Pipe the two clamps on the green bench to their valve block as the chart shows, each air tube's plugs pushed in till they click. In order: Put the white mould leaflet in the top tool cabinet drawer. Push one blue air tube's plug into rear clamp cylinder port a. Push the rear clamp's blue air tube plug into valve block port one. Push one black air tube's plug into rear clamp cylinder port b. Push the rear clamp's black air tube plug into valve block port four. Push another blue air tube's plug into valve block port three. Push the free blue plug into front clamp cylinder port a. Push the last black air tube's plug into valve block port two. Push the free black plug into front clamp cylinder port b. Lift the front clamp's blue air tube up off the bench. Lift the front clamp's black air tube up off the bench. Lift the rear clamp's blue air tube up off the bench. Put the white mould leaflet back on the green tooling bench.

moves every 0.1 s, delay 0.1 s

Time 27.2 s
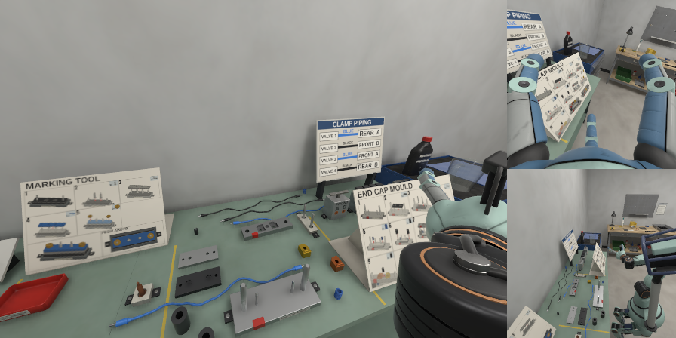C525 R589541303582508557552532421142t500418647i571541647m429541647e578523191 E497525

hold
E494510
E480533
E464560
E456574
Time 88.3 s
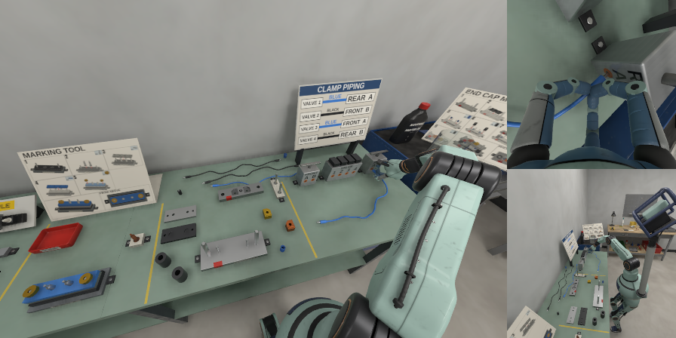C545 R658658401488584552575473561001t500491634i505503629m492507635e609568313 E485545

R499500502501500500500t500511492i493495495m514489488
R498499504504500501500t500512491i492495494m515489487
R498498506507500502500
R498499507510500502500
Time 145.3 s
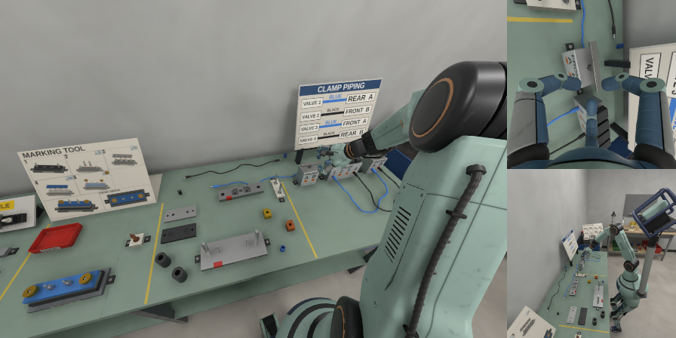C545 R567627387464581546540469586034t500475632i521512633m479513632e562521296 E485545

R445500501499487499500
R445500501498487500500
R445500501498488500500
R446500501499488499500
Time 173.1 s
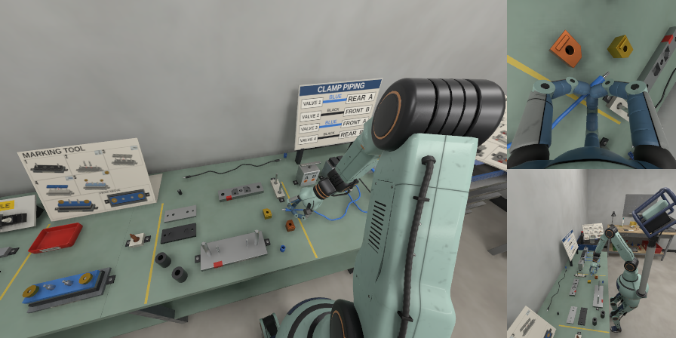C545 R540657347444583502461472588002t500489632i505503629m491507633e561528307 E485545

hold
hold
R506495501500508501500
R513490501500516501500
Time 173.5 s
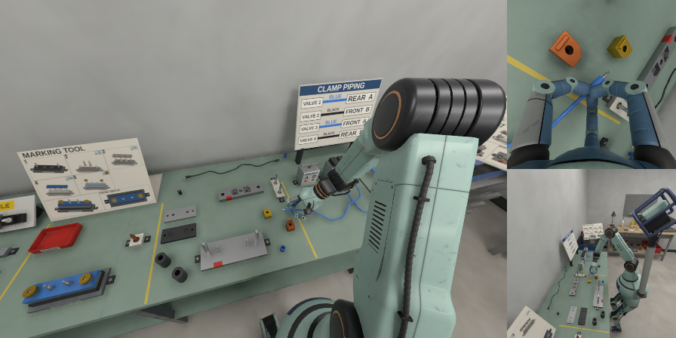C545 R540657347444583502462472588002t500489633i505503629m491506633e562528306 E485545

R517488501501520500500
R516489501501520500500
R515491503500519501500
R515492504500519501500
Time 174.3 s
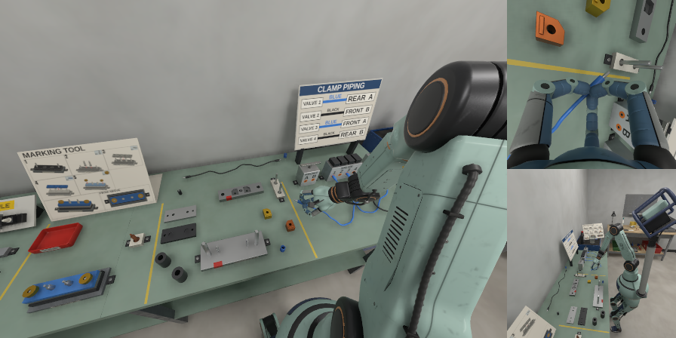C545 R553650351453581534517471594002t500489633i505503629m491506633e564521296 E485545

R514503511501520501500
R514505511501519501500t500506496
R514507513501519501500
R514509514501520501500t500507496i497498499m509494493
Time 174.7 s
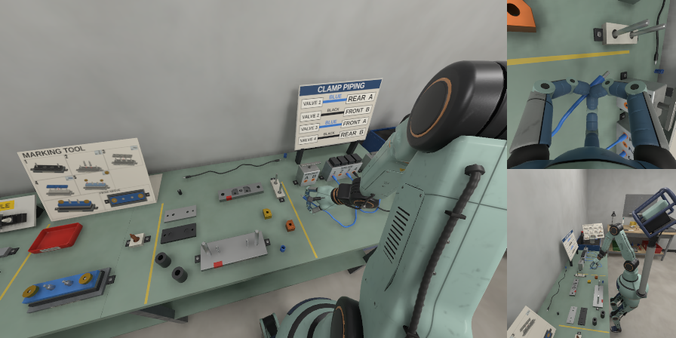C545 R559651356462581546541470586002t500489633i505503629m491506633e565521297 E485545

R513509514502520501500
R513509514502520500500t500507495i496497497m510493492
R513509514501519500500t500508494i494496496m511492491
R512509514501518501500t500509494m512491490
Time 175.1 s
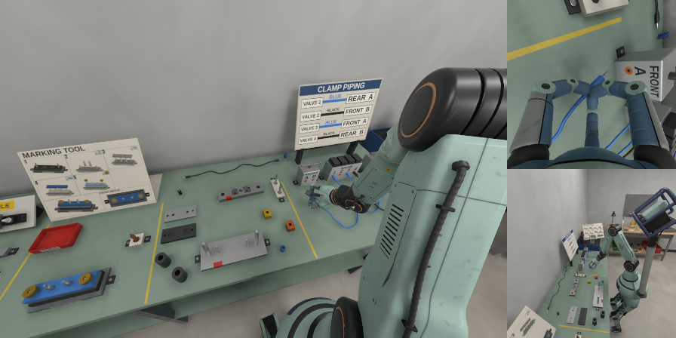C545 R566656363478579557567470568002t500490633i505503629m491507633e565525302 E485545

R507505510501511500500
R502501506501504500500
Rt500508495i495497498m510492492
Rt500507496i497498499m509493493
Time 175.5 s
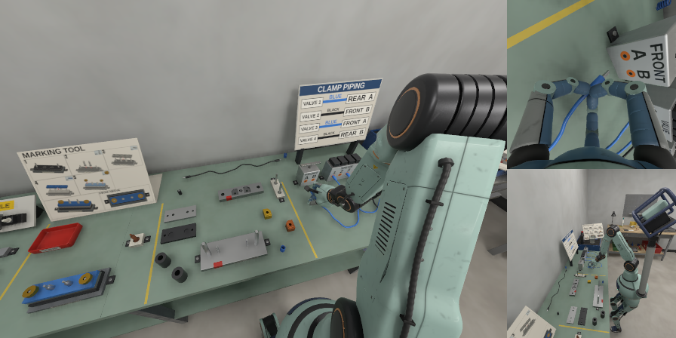C545 R569658367486579560576469558002t500490633i505503629m491507634e564526304 E485545

R500500500
Rt500507495i496498498
R500500501
R498499508498501499500
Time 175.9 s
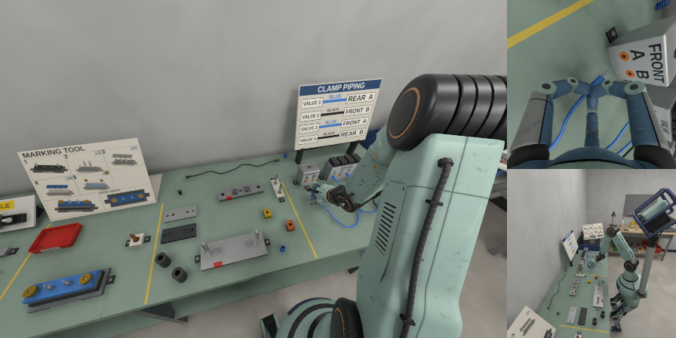C545 R569658367486579560576469558002t500490634i505503629m491507634e564526304 E485545

R496498516497501499500
R494497520496501499500
R495497519496501499500
R496498515
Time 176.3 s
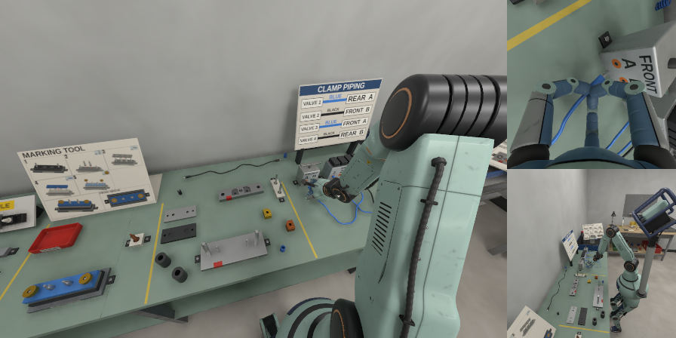C545 R567657374488582556576471558002t500490634i505503629m491507634e561526305 E485545

R498499509
R499501506
R500502505
R500502505
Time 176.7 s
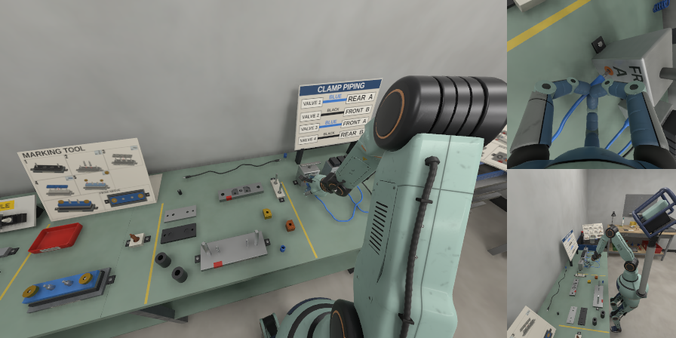C545 R566657378488582556576471558002t500490634i505503629m491507634e561528306 E485545

R500502504
R500501502
hold
Rt500508495i496497498m510493492
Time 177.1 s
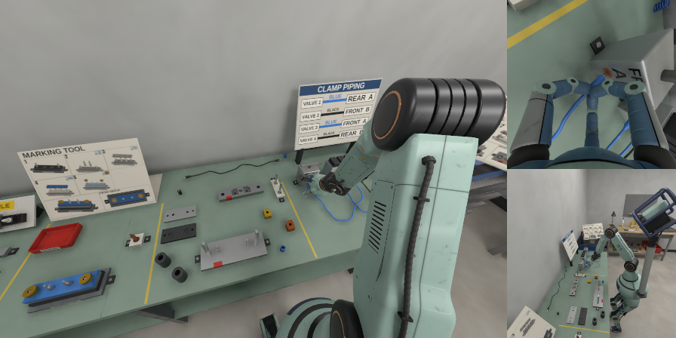C545 R566658378488582556576471558002t500490634i504503629m491507634e561528307 E485545

Rt500507495
R500500501t500508494i495497497m511492491
R499500503503500501500t500510493i493496495m513491489
R498499505506500502500t500511492i492495494m514490488
R497499507508500502500
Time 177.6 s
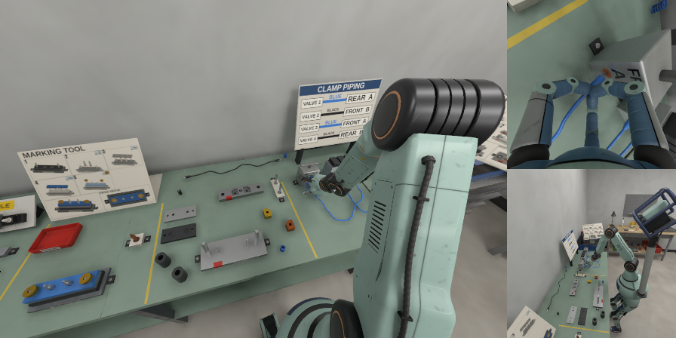C545 R566657379487580559576470557001t500490634i504503629m491506634e561529308 E485545

R497499508510500502500
R498499508509500502500
R498499510507500501500
R498500511505500501500
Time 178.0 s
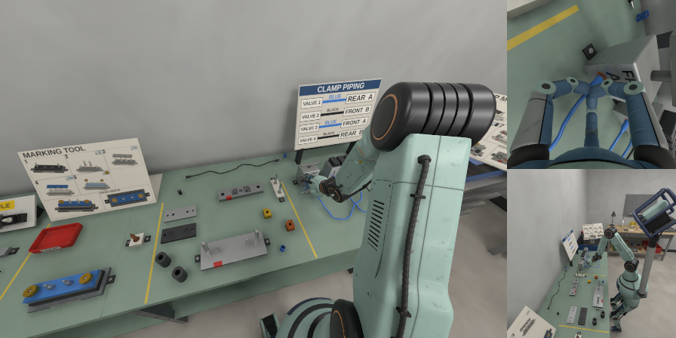C545 R565657381485573567577466554001t500489634i504502629m491506634e562530309 E485545

R498500512
R499500509501500500500
hold
R499500505
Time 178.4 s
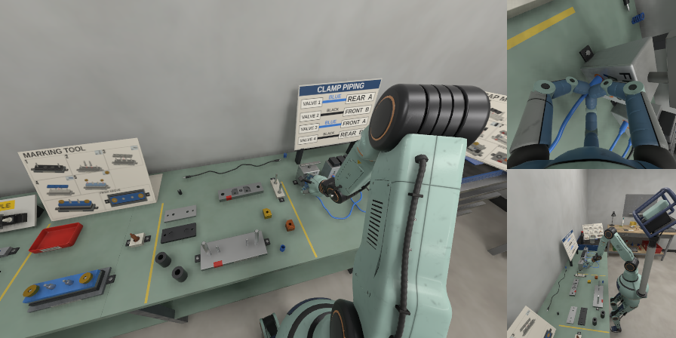C545 R565657383485571569577465553001t500489634i503502629m490505634e562531311 E485545

R500500502
R501500499
R501500497
R501500497
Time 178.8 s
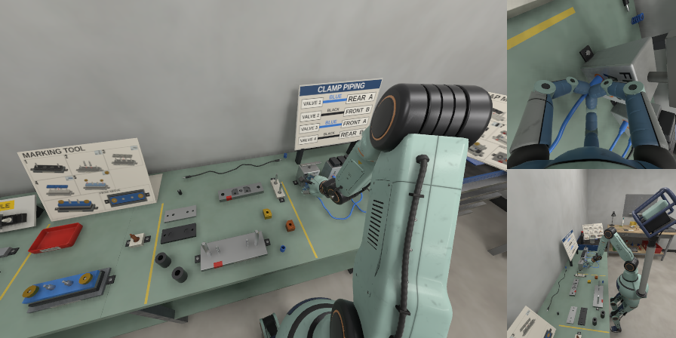C545 R566657381485571569577465553001t500489634i504502629m491506634e563531310 E485545

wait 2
Rt500510492i494496494m513492488
Rt500503495i501500498m506496493
Rt500495498i509505502m497501497
Rt500492499i511506503m493503498
Rt500492500m492503499
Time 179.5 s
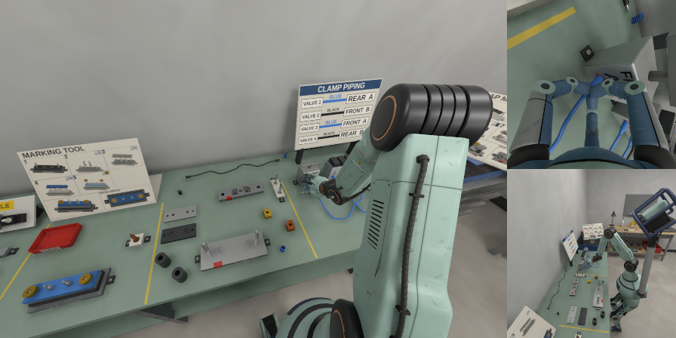C545 R566657381485571569577465553006t500488632i508504630m491506632e563531309 E485545

Rm494503501
Rt500499500m498501501
hold
hold
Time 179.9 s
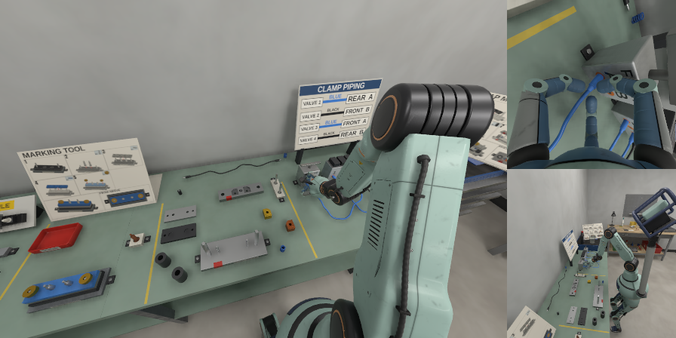C545 R566657381485571569577465553020t500482632i515508632m484509633e563531309 E485545

hold
R501498495t500498500i503502500m498501500
R502494490t500497500m497502500
R503484488i503502500
R503475487t500498500
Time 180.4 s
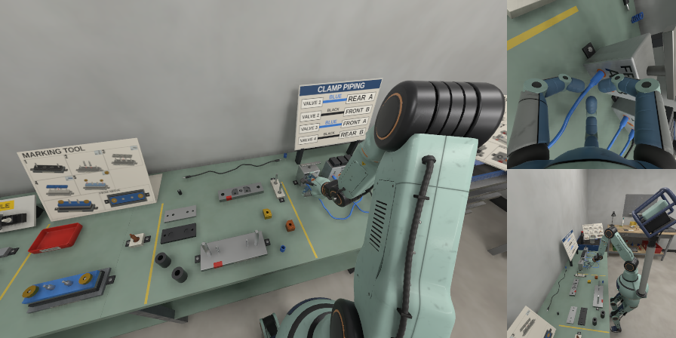C545 R566654377485571569577465553025t500479632i518510632m482510633e563528306 E485545

R503469486
R504467486t500498500i501501500
R503466486t500499500i501501500m499500500
R503465486t500499500i501501500m499501500
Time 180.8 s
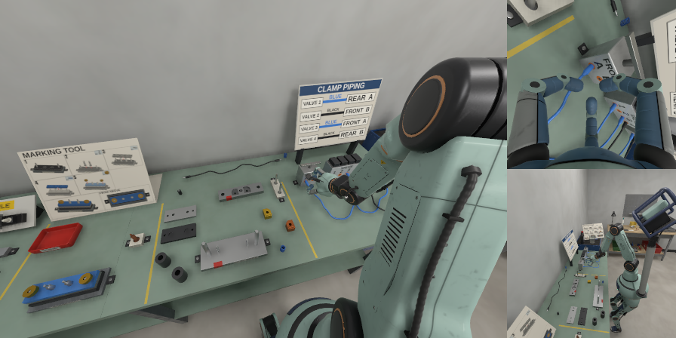C545 R568639371485570569577465553028t500478632i519511632m481511633e560518292 E485545

R504466485
R503467487i501500500
R502480492
hold
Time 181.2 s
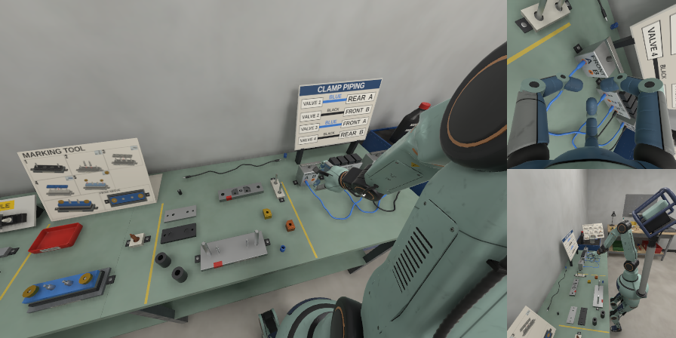C545 R569627366485571569577465553030t500478632i520511633m480512633e556511278 E485545

hold
hold
hold
B502505499
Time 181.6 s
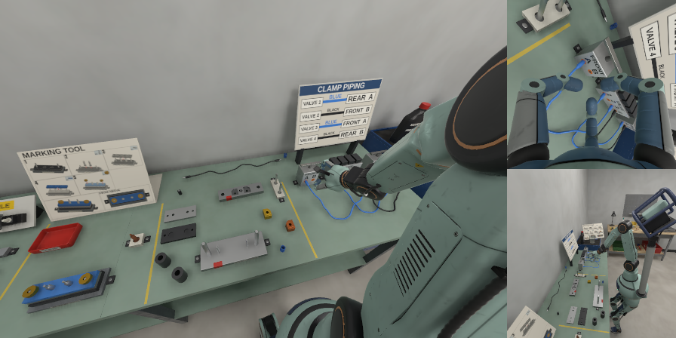C545 R569627366485571569577465553030t500477632i520511633m480512633e556511278 E485545

B504513498
R498500500 B506521496
B508526494
B509529493
